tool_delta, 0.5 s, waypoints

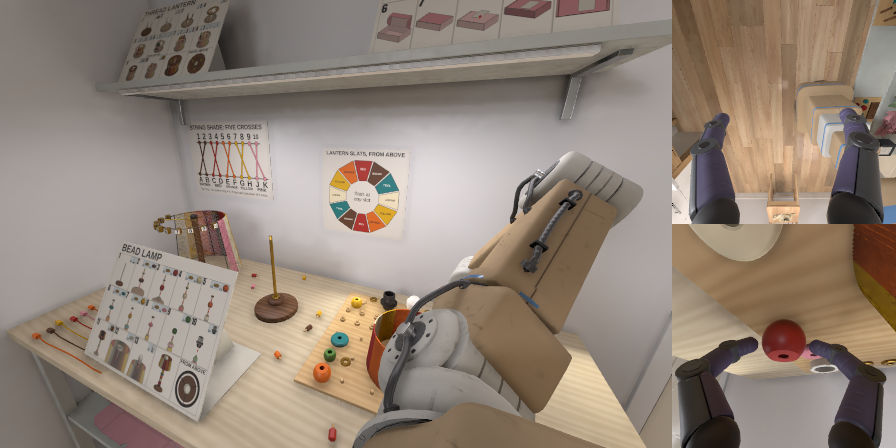R 351 522 485, 41 86 32, -62 0 79, 56, tips 0 -37 136, 0 36 136. L -514 295 -283, 0 100 0, 36 0 93, 126, tips 0 75 146, 0 -74 147. Base. Head -69 19. Camera 549, 0 33 95, 100 0 0

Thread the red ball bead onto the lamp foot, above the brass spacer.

R505500508500500500501t500500500i500500500 L500500500 B500500500 E500501
